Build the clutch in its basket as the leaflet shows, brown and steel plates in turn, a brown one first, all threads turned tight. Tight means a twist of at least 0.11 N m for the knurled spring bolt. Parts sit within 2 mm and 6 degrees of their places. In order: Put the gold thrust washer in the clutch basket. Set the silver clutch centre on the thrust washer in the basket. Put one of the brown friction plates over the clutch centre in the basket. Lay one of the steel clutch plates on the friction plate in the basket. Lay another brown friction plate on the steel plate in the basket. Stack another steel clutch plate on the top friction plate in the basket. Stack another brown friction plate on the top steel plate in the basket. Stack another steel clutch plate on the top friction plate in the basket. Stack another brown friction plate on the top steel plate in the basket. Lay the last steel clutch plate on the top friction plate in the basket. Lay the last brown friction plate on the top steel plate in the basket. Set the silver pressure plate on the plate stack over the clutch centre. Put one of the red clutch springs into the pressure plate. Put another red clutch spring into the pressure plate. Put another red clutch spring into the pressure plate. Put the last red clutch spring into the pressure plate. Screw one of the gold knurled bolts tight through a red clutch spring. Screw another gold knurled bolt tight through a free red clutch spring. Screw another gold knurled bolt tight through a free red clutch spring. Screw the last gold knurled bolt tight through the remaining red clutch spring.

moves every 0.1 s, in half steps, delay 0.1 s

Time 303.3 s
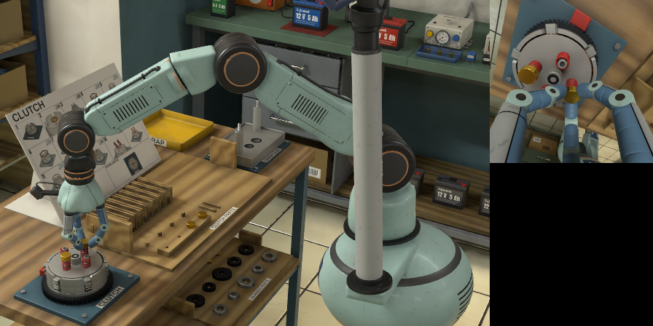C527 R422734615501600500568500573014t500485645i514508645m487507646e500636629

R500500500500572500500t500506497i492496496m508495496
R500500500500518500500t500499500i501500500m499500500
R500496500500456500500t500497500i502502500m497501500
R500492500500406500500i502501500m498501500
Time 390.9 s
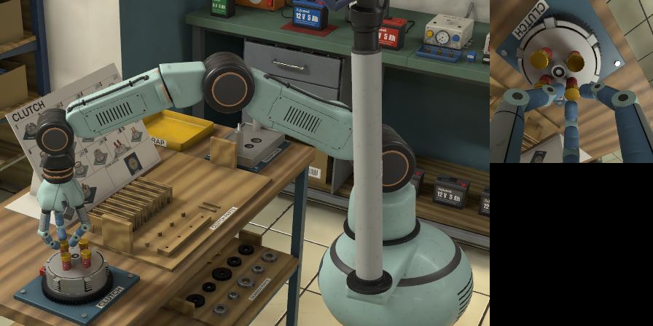C527 R412732612500600500400500492019t500482645i515511646m486508645e495646626

R500502500500380500500
R500502498500380500500
R500500498500382500500m502501500
R500500498500382500500
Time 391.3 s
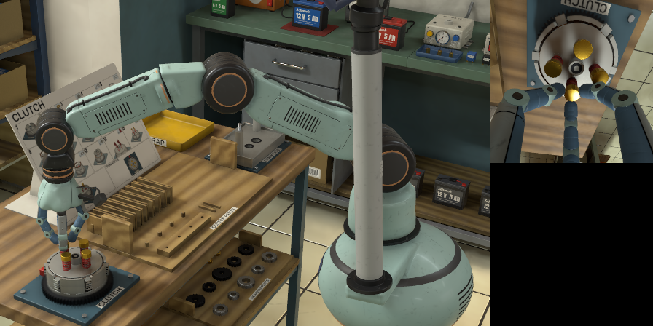C527 R412732612500600500444500417019t500482645i515511646m485508645e495646627

R502500500502380500500
R502500500502378500500
R500500500500382498500
R500500500500382498500
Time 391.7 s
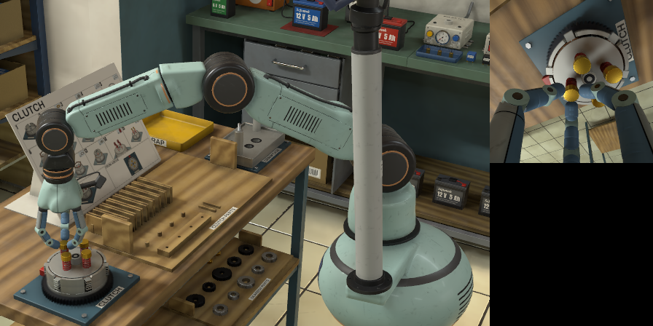C527 R412732612500600500530500405020t500482645i515511646m485509646e494646626

R500500500500380500500m503499499
R502502500500380500500
R502504500500382500500
R500508500500390500500t500498501i498497501m499500501
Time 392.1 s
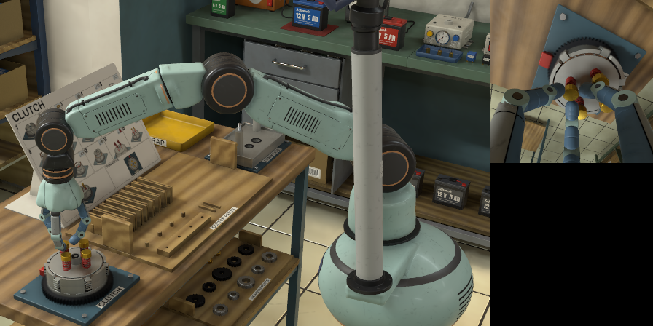C527 R412732612500600500593500464020t500482646i515511646m486509646e494646626

R500506500500430500500m498501501
R500502502500482500500i498497501
R500500502500544500500i500499500m499500500
R498502500500594500500t500504499i496496497m505497498
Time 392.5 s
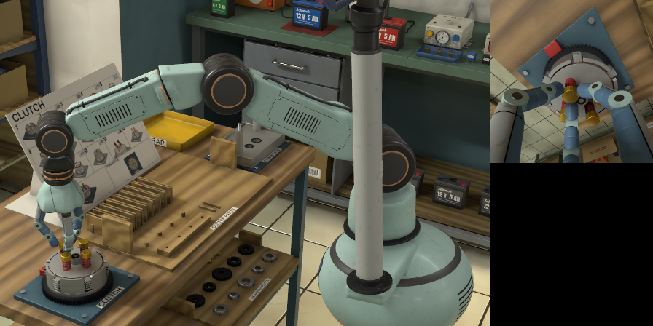C527 R412733612500600500598500480020t500480646i514509647m484510646e494646627

R498502500500614500500t500507498i491494495m509494496
R500500500500620502500t500508496i489494493m512493494
R500500500500620502500t500508496i487494493m512491493
R500500500500620500500t500509495i486494492m513490492
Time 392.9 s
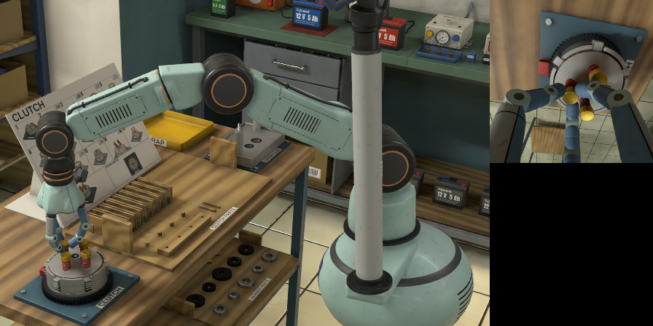C527 R412734612500600500547500412016t500483645i513506646m487509646e495646627

R500500500500618500500t500510495i484493491m514489491
R500500500500618500500
R500498500500618500500i484494492
R500500502500620500500
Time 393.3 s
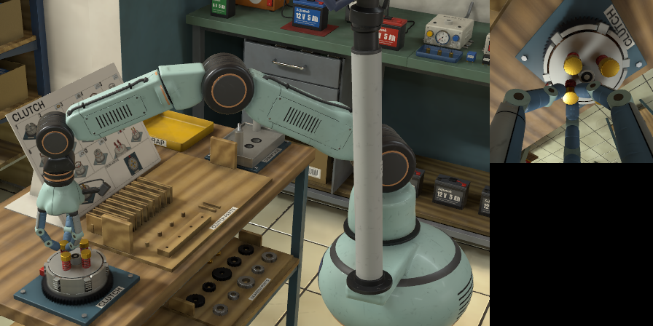C527 R412734612500600500461500408015t500484645i513506646m487509646e494646626

R500500502500618500500
R500500502500620500500
R500500502500620500500
R500500500500618500500
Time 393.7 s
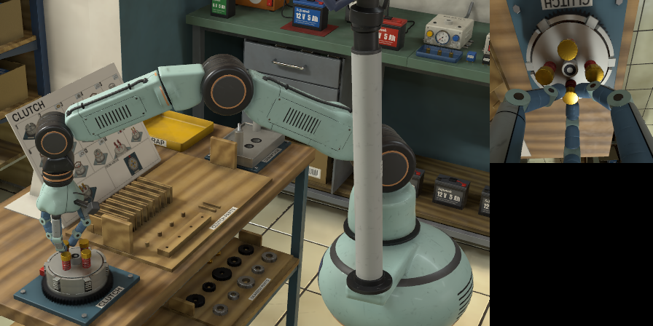C527 R412734612500600501404500474015t500484645i513506646m487509646e494647626

R502500500500618502500
R502500502500618502500
R502500502498620500500
R502500500498620500500
